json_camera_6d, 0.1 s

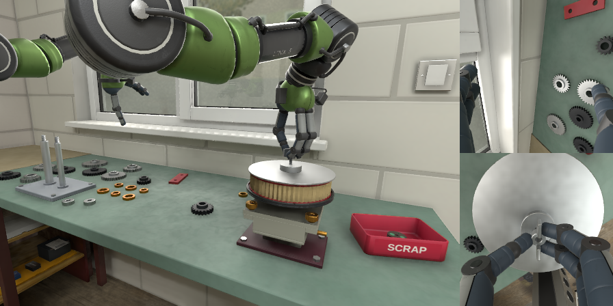R 133 -5 546, -2 98 21, 49 19 -85, 6, tips 0 -12 145, 12 12 147, -12 10 146. L -348 -169 900, 27 58 77, -33 80 -49, 126, tips 0 75 145, 12 -74 147, -12 -74 147. Base. Camera 315, 2 -98 -21
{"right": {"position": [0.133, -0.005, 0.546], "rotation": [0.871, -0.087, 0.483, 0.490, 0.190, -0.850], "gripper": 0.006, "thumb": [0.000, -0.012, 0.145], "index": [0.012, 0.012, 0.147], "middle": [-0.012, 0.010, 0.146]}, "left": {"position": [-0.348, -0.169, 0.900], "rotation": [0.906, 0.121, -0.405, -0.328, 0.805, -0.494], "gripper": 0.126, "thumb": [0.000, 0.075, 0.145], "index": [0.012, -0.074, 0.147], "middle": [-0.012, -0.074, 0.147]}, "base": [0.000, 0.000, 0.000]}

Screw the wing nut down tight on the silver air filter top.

{"right": {"position": [0.134, 0.005, 0.548], "rotation": [0.871, -0.087, 0.483, 0.491, 0.190, -0.850], "gripper": 0.000, "thumb": [0.000, -0.005, 0.142], "index": [0.012, 0.004, 0.143], "middle": [-0.012, 0.005, 0.144]}, "left": {"position": [-0.348, -0.169, 0.900], "rotation": [0.906, 0.121, -0.405, -0.328, 0.805, -0.494], "gripper": 0.126, "thumb": [0.000, 0.075, 0.145], "index": [0.012, -0.074, 0.147], "middle": [-0.012, -0.074, 0.147]}, "base": [0.000, 0.000, 0.001]}
